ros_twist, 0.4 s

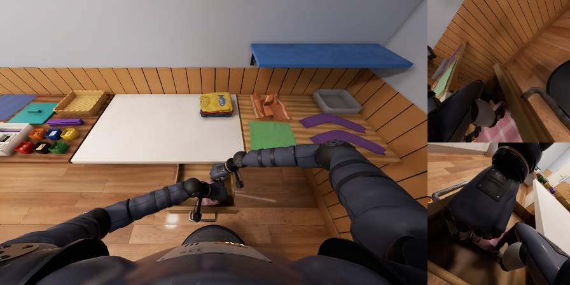R 414 -24 727, 0 -4 -100, -3 100 -4, 0, tips 16 40 123, 16 55 124, 7 45 63, -10 43 56, -22 42 51. L 324 -24 726, 12 0 -99, -2 100 -1, 0, tips 15 -40 123, 16 -56 124, 6 -45 63, -10 -43 57, -22 -42 51. Base. Head 0 53. Camera 124 0 1461, 60 0 -80, 0 -100 0

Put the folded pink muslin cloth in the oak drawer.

right_twist: {linear: {x: 0.000, y: -0.003, z: -0.003}, angular: {x: 0.00, y: 0.00, z: 0.00}}
right_gripper: {position: 0.008}
right_thumb: {thumb_x: -0.003, thumb_y: -0.061, thumb_z: 0.014}
right_index: {index_x: -0.007, index_y: 0.055, index_z: 0.013}
right_middle: {middle_x: 0.000, middle_y: -0.005, middle_z: 0.021}
right_ring: {ring_x: 0.003, ring_y: -0.008, ring_z: 0.019}
right_little: {little_x: 0.001, little_y: -0.003, little_z: 0.011}
left_twist: {linear: {x: 0.001, y: -0.003, z: -0.004}, angular: {x: 0.00, y: 0.00, z: 0.00}}
left_gripper: {position: 0.010}
left_thumb: {thumb_x: 0.000, thumb_y: 0.042, thumb_z: 0.006}
left_index: {index_x: -0.003, index_y: -0.036, index_z: 0.007}
left_middle: {middle_x: 0.000, middle_y: 0.003, middle_z: 0.019}
left_ring: {ring_x: 0.000, ring_y: 0.003, ring_z: 0.011}
left_little: {little_x: 0.000, little_y: 0.003, little_z: 0.019}
cmd_vel: {linear: {x: 0.000, y: 0.000}, angular: {z: 0.000}}
head: {pan: 0.00, tilt: 0.00}
